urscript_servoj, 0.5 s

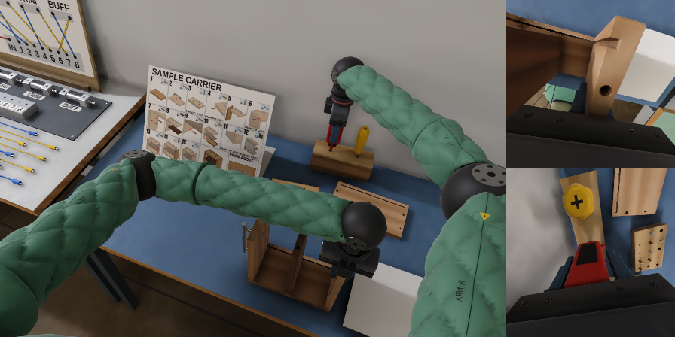R joints 88 13 -103 53 96 -78 -58, 1021 -53 154, 0 0 -100, -99 -11 0, 58. L joints 66 12 -81 110 67 -101 95, 577 -175 151, 0 0 -100, 2 -100 0, 16. Torso joints 754. Base. Camera 180 -124 931, 60 24 -76, 38 -93 0
servoj([1.5293, 0.2308, -1.7914, 0.9167, 1.6720, -1.3581, -1.0053]) # right
rq_move(121) # right
servoj([1.1436, 0.2098, -1.4178, 1.9157, 1.1749, -1.7611, 1.6519]) # left
rq_move(218) # left
set_torso([0.754])
set_base([0.000, 0.000, 0.0000])

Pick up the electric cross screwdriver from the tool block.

servoj([1.5282, 0.2287, -1.7899, 0.9126, 1.6715, -1.3588, -1.0076]) # right
rq_move(180) # right
servoj([1.1427, 0.2096, -1.4177, 1.9153, 1.1760, -1.7605, 1.6517]) # left
rq_move(255) # left
set_base([0.000, 0.000, 0.0003])
